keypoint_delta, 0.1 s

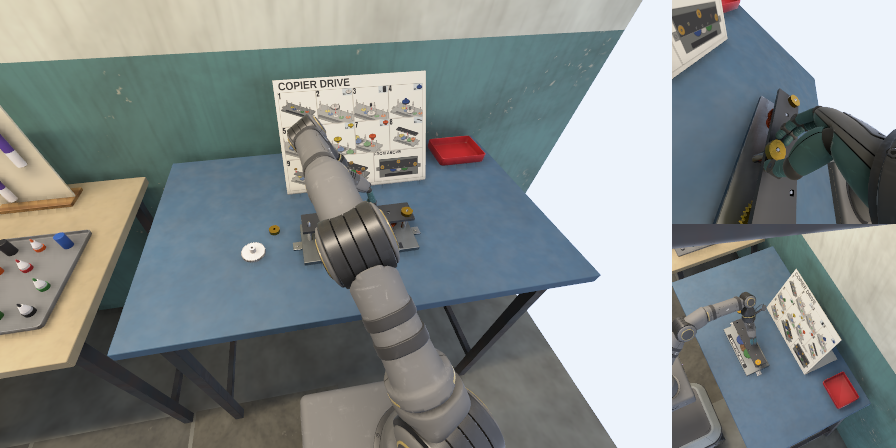R 48 498 528, -1 100 1, 98 1 -18, 32, tips 13 17 105, 20 61 105, 5 61 105. Base. Head -9 47. Camera 574, 0 73 69, 100 0 0

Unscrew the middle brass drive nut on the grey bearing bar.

R500501500506500505494500492t500500500i500500500 B500500500
